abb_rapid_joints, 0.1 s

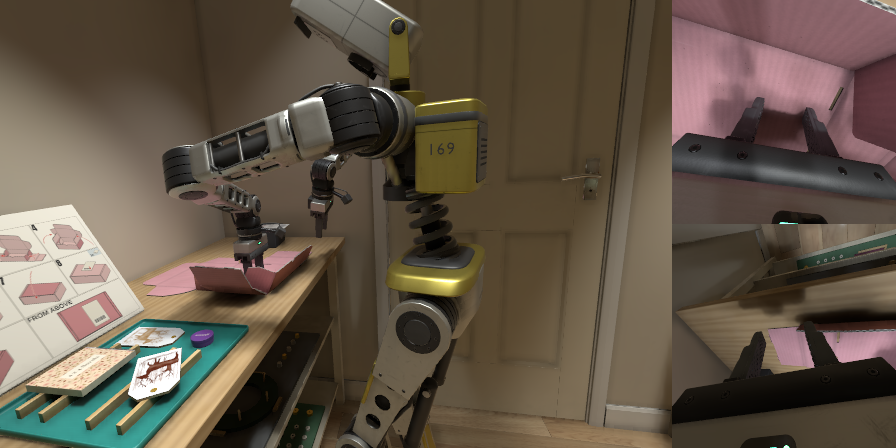R joints 104 38 -127 124 68 -71 74, 382 -187 903, 24 -19 -95, -26 93 -25, 50. L joints 77 22 -105 87 79 -70 85, 441 74 815, 0 0 -100, -30 95 0, 50. Torso joints 441. Base. Camera -211 703 1141, 50 -84 -20, -86 -50 -6
T_ROB_R: MoveAbsJ [104.3,38.3,-126.8,124.4,67.9,-71.3,73.7], vmax, fine, tool0;
T_ROB_R: g_MoveTo 50.0;
T_ROB_L: MoveAbsJ [76.6,22.4,-104.5,86.5,78.6,-69.9,85.0], vmax, fine, tool0;
T_ROB_L: g_MoveTo 49.8;
Set_torso [440.8];
Set_base [0.0,0.0,0.0];

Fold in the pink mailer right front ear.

T_ROB_R: MoveAbsJ [104.3,37.9,-126.6,123.8,68.7,-71.5,73.1], vmax, fine, tool0;
T_ROB_L: MoveAbsJ [75.6,22.5,-105.0,85.4,78.1,-68.8,84.2], vmax, fine, tool0;
T_ROB_L: g_MoveTo 50.0;
Set_torso [439.6];
